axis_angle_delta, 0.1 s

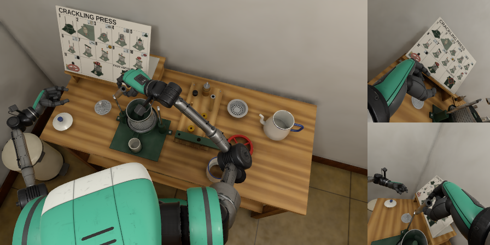R 496 41 377, 16 53 -83, 68 55 48, 8, tips 15 30 124, 15 61 125, 7 45 63, -10 43 56, -22 42 51. L 590 330 193, 17 -97 -14, -98 -17 0, 24, tips 15 -20 124, 15 -73 126, 6 -44 74, -10 -40 66, -22 -39 59. Base. Camera 1 -149 1202, 39 -2 -92, -5 -100 0

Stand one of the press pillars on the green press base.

right position: -0.1 0.2 -0.3; gripper: 0.0; thumb: 0.2 1.9 -0.7; index: 0.3 -1.8 -0.7; middle: 0.0 0.0 0.0; ring: 0.0 0.0 0.0; little: 0.1 -0.1 0.0
left position: 0.0 0.0 0.0; gripper: 2.4; thumb: 0.0 0.0 0.0; index: 0.0 0.1 0.0; middle: 0.0 0.0 0.0; ring: 0.0 0.0 0.0; little: 0.0 0.0 0.0
base: 0.0 0.0 0.0
